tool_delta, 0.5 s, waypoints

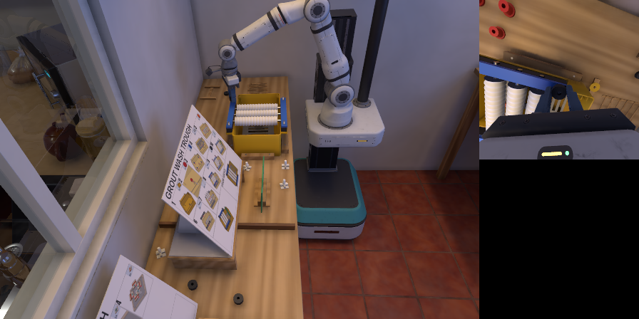R -95 796 1291, 1 100 0, -30 0 95, 28. Base. Camera 964, -5 67 74, 100 8 0

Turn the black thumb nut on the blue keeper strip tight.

R500500499499501476515 B500500500
